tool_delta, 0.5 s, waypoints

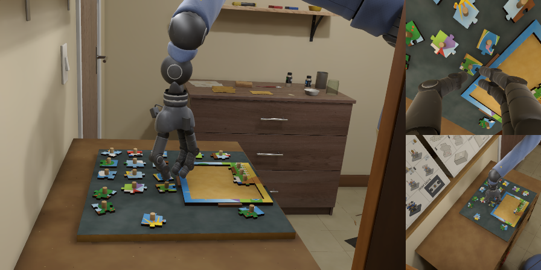R -48 434 1051, 1 100 0, 70 -1 71, 22, tips 0 -23 176, 15 22 178, -15 22 178. Base. Camera 510, 2 30 95, 100 -7 0

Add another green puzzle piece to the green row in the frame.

R505491508501501489499t500500500i500501500m500500500 B500500500
